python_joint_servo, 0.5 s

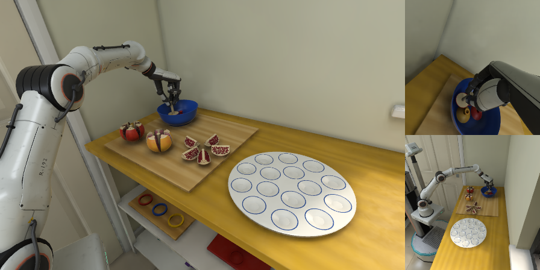R joints -51 40 54 -46 62 29, 627 584 105, 8 2 -100, 96 27 8, 2, tips 21 55 177, 34 79 179, 9 77 177, -14 61 80, -31 59 73. Torso joints 333. Base. Camera 282 -365 452, 41 77 -48, 86 -51 -9
arm.servo_j([-0.888, 0.702, 0.947, -0.795, 1.085, 0.503])
arm.gripper.move(0.002)
arm.move_thumb(0.021, 0.055, 0.177)
arm.move_index(0.034, 0.079, 0.179)
arm.move_middle(0.009, 0.077, 0.177)
arm.move_ring(-0.014, 0.061, 0.080)
arm.move_little(-0.031, 0.059, 0.073)
torso.move(0.333)
base.move(0.000, 0.000, 0.000)

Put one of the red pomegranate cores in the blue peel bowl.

arm.servo_j([-0.889, 0.703, 0.954, -0.796, 1.078, 0.511])
arm.gripper.move(0.008)
arm.move_thumb(0.021, 0.052, 0.177)
arm.move_index(0.034, 0.082, 0.179)
arm.move_middle(0.009, 0.081, 0.178)
